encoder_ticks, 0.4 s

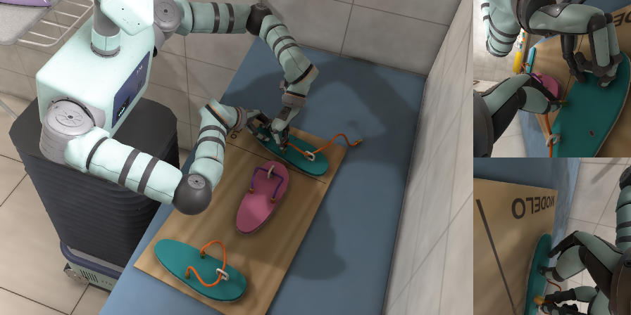R joints 90 22 -83 110 35 -75 39, 476 142 832, 77 -1 -64, 1 100 0, 12, tips 12 21 104, 12 56 105, 6 36 61. L joints 72 58 -52 100 126 -73 -54, 532 99 855, 32 -16 -93, 43 90 -1, 0, tips 15 -34 105, 13 -48 107, 6 -37 58. Torso joints 152. Base. Camera 683 -774 1874, -20 60 -78, 94 35 3
3068,2302,1098,3296,2452,1194,2494,12,12,21,104,12,56,105,6,36,61,2870,2703,1458,3181,3477,1219,1432,0,15,-34,105,13,-48,107,6,-37,58,152,0,0,2048

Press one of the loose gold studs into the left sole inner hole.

3069,2302,1098,3290,2455,1199,2491,14,13,20,104,12,58,105,6,36,60,2860,2695,1453,3169,3470,1218,1421,0,13,-43,102,16,-35,102,6,-37,58,152,0,0,2048
